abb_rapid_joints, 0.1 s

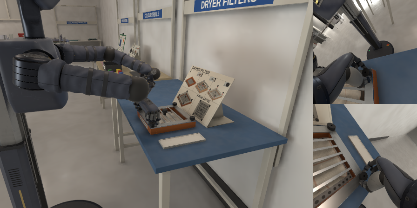R joints 78 11 -99 91 55 -108 141, 517 -53 919, 0 1 -100, 48 -88 -1, 12, tips 13 28 124, 19 65 125, 7 45 63, -10 43 56, -22 41 51. L joints 86 29 -109 67 127 -89 -125, 511 177 919, 1 0 -100, 91 41 0, 13, tips 16 -28 124, 15 -65 125, 7 -45 63, -10 -43 56, -22 -42 51. Torso joints 748. Base. Camera 236 -963 1388, 29 89 -36, 95 -31 0
T_ROB_R: MoveAbsJ [77.8,11.0,-98.7,90.7,55.2,-108.4,141.4], vmax, fine, tool0;
T_ROB_R: g_MoveTo 11.7;
T_ROB_R: Set_thumb [12.8,28.3,123.8];
T_ROB_R: Set_index [19.5,65.2,125.2];
T_ROB_R: Set_middle [6.6,44.8,62.6];
T_ROB_R: Set_ring [-10.1,43.4,55.8];
T_ROB_R: Set_little [-21.8,41.4,51.0];
T_ROB_L: MoveAbsJ [86.2,28.8,-109.2,66.6,127.5,-88.9,-124.8], vmax, fine, tool0;
T_ROB_L: g_MoveTo 12.5;
T_ROB_L: Set_thumb [16.3,-27.6,124.1];
T_ROB_L: Set_index [14.9,-65.2,124.9];
T_ROB_L: Set_middle [6.6,-44.9,62.6];
T_ROB_L: Set_ring [-10.0,-43.3,55.8];
T_ROB_L: Set_little [-21.8,-41.9,51.2];
Set_torso [747.9];
Set_base [0.0,0.0,0.0];

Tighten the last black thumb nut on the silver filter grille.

T_ROB_R: MoveAbsJ [78.2,8.2,-98.8,85.0,60.8,-111.0,149.2], vmax, fine, tool0;
T_ROB_R: g_MoveTo 0.0;
T_ROB_R: Set_thumb [20.8,53.3,114.7];
T_ROB_R: Set_index [19.8,39.8,115.0];
T_ROB_R: Set_middle [6.5,44.6,63.3];
T_ROB_R: Set_ring [-10.2,43.7,55.6];
T_ROB_R: Set_little [-21.1,40.6,51.8];
T_ROB_L: MoveAbsJ [86.4,25.4,-110.0,64.3,124.6,-93.9,-132.6], vmax, fine, tool0;
T_ROB_L: g_MoveTo 0.0;
T_ROB_L: Set_thumb [17.2,-49.6,117.1];
T_ROB_L: Set_index [17.9,-44.2,117.9];
T_ROB_L: Set_middle [6.6,-44.3,62.9];
T_ROB_L: Set_ring [-10.2,-43.5,55.6];
T_ROB_L: Set_little [-21.5,-41.9,51.2];
Set_torso [748.8];
